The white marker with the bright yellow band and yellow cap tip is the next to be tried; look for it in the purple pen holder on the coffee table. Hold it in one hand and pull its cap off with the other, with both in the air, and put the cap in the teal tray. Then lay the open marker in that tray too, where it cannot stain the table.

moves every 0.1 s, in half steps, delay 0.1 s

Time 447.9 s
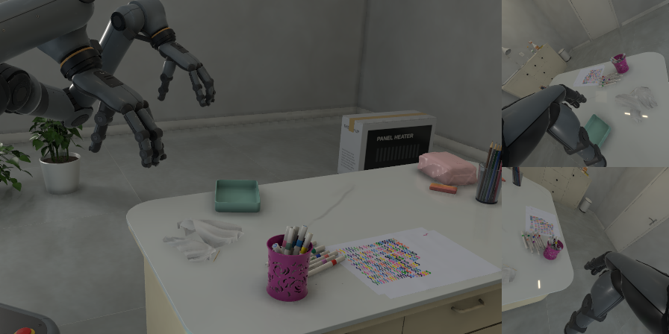C519 R451564454500600500594500465096t517487622i529606624m506607625r482607621e390533382 L460564564501600500406501534096t517513622i529394623m506393625r482393621e380581597

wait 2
Lr501511502
Lr504542495
Lr505564468
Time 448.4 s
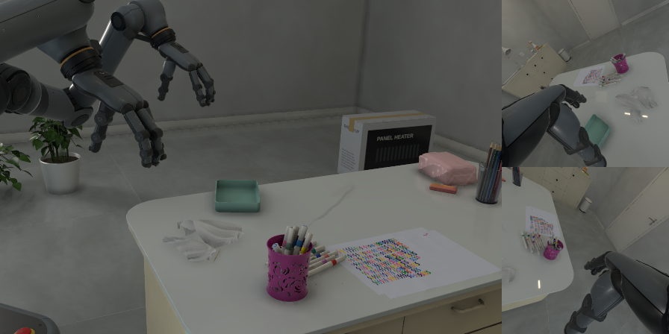C519 R451564454500600500594500465096t517487622i529606624m506607625r482607621e390533382 L460564564501600500406501534096t517513622i529394623m506393625r483399622e380581597

Lr504554450
Lr501526455
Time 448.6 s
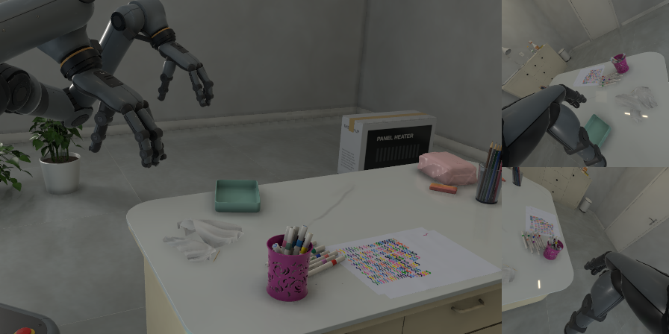C519 R451564454500600500594500465096t517487622i529606624m506607625r482607621e390533382 L460564564501600500406501534096t517513622i529394623m506393625r487447605e380581597

Lr500505476
Lr500501492
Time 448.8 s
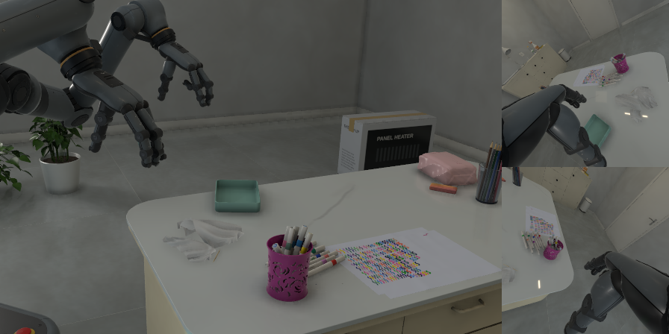C519 R451564454500600500594500465096t517487622i529606624m506607625r482607621e390533382 L460564564501600500406501534096t517513622i529394623m506393625r487460574e380581597

Lr500499495
Rt500506502i499494501m500494500r501494500 L509504490t500494502i499506501m500506500
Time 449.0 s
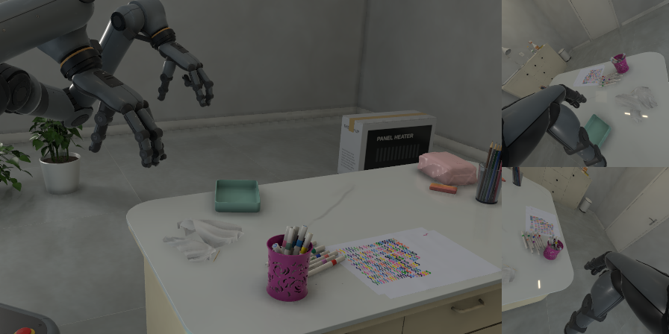C519 R451564454500600500594500465096t517487622i529606624m506607625r482607621e390533382 L460564564501600500406501534096t517513622i529394623m506393625r487461570e380581597

Rt500511502i499489501m500488500r501488500 L524510474499498503500t500489502i499511501m500512500
Rt500511501i499489501m500488500r501488500 L541518455498496505500t500488502i499511501m500512500r500500499
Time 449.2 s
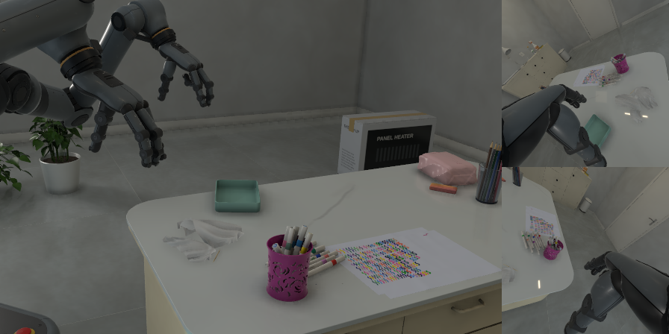C519 R451564454500600500594500465096t517490623i529602624m506604625r482603621e390533382 L462565562500600500406500534096t517511623i529398624m506396625r487460567e382579597

Rt500512500i499488500m500488500r501489500 L554522439495494504500t500489500i499512500m500512500
Rt500510500i499488500m500488500r501488500 L560524431495492504500t500490500i499512500m500512500
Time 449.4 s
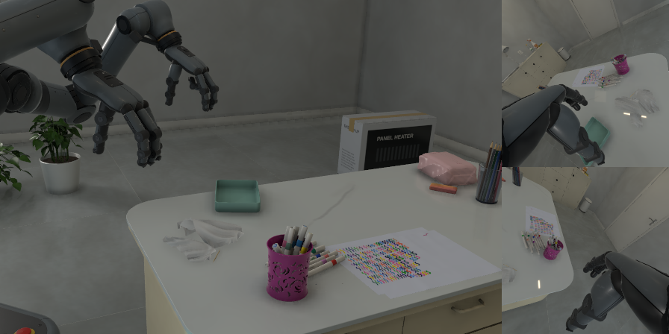C519 R451564454500600500594500465080t517498624i528595625m506595625r483595621e390533382 L467567556498600499406498533080t517502624i528405625m506405625r487460567e386576597

Rt500511500i499489500m500488500r501488500 L563524430495492504500t500491500i499511500m500512500
Rt500513500i499489500m500488500r501488500 L563524430495494504500t500489500i499511500m500512500
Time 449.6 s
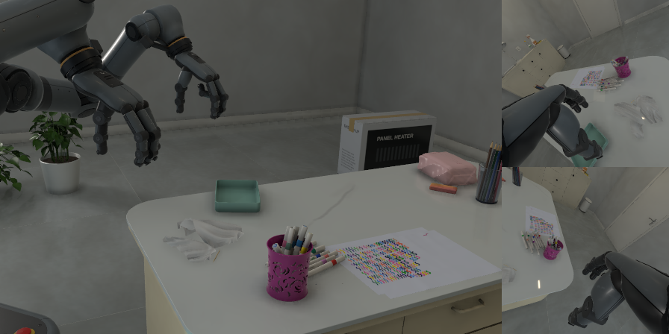C519 R451564454500600500594500465070t517503624i527589625m506590625r484590621e390533382 L472569550496600498405497530070t517497624i527411625m506410625r487460567e388573597

Rt500511500i499488500m500488500r501488500 L563524430495494504500t500490500i499512500m500512500e550434490
Rt500510500i499488500m500488500r501488500 L564522431495492504500t500491500i499512500m500512500e550422486
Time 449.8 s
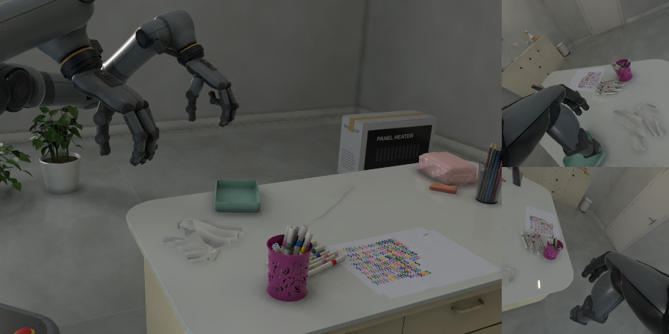C519 R451564454500600500594500465053t517512624i527580625m506581625r484581621e390533382 L481573541493600496404495528054t517490624i527420625m506419625r487460567e396562596

Rt500509500i500495500m500495500r500495500 L565520433495492504500t500491500i499512500m500512500e552430479
Rt500499500r500496500e500500500 L562518438492492503500t500491500i499506500m500505500e558464468
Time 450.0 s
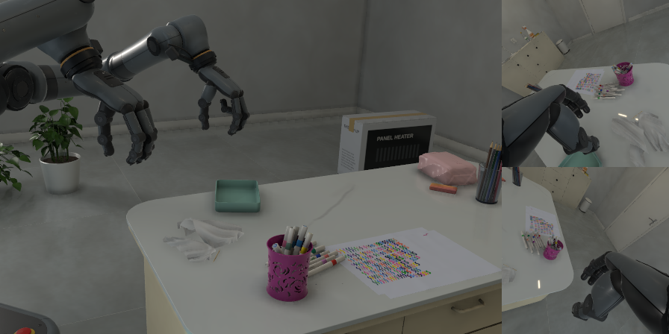C519 R451564454500600500594500465039t517517624i526573625m506574625r485573621e390533382 L488575533491599494404493525041t517485624i526427625m506427625r487460567e403554594

Rt500505499i500495499m500498499 L562516438492492503500t500490500i499505500m500505500
Rt500502500i500498500m500497500 L563518434492494503500t500499499
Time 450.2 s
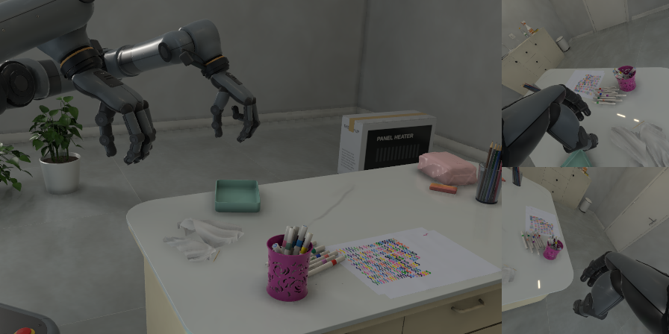C519 R451564454500600500594500465038t517519624i526573625m506574625r485572621e390533382 L495577526489599492403491523031t517479624i525432625m506431625r487460567e410554589

Rt500506499i500497499m500498499 L565518429493494505500t500491497i499507498m500508498r500500498
Rt499500500i500501500m500500501 L565520427495492504500t500496500i500501500m500502500r500500501
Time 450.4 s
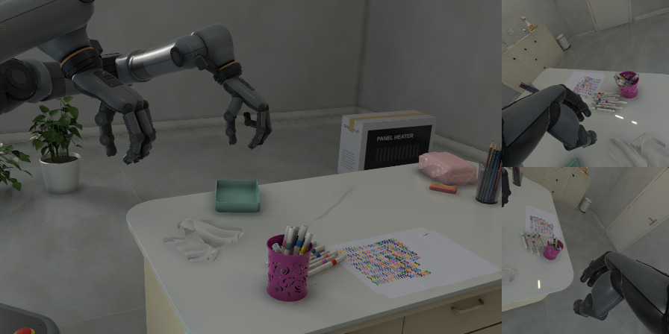C519 R451564454500600500594500465033t517522623i526570625m506571624r485571621e390533382 L502579519487599489403490521027t517477624i525434625m506433625r487460567e419559582

Rt500503500i500499500m500499500 L564520425495492504500t500493499i500503499m500502499r500500499
Rt501509499i500495500m500497500 L565520427494492507500t500503501i500498501m500498501r500500501
